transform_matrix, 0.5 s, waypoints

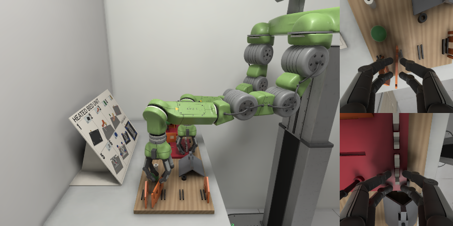R 490 24 46, 0 0 -100, -100 3 0, 22, tips 18 -18 147, 18 21 147, -18 16 147, -18 -16 146. L 624 315 102, 0 0 -100, -95 30 0, 13, tips 18 15 147, 18 -15 147, -18 -15 147, -18 14 147. Base. Camera 596 978 582, -2 -94 -33, -100 2 -1
right matrix: -0.035 -0.999 0.000 0.490 -0.999 0.035 0.001 0.024 -0.001 0.000 -1.000 0.046; gripper: 0.022; thumb: 0.018 -0.018 0.147; index: 0.018 0.021 0.147; middle: -0.018 0.016 0.147; ring: -0.018 -0.016 0.146
left matrix: -0.304 -0.953 -0.001 0.624 -0.953 0.304 0.004 0.315 -0.003 0.002 -1.000 0.102; gripper: 0.013; thumb: 0.018 0.015 0.147; index: 0.018 -0.015 0.147; middle: -0.018 -0.015 0.147; ring: -0.018 0.014 0.147
base: 0.000 0.000 0.000

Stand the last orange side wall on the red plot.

right matrix: -0.035 -0.999 0.000 0.492 -0.999 0.035 0.001 0.019 -0.001 0.000 -1.000 0.076; gripper: 0.018; thumb: 0.018 -0.017 0.146; index: 0.018 0.017 0.147; middle: -0.018 0.017 0.147
left matrix: -0.304 -0.953 -0.001 0.623 -0.953 0.304 0.004 0.314 -0.004 0.003 -1.000 0.087; thumb: 0.018 0.014 0.146
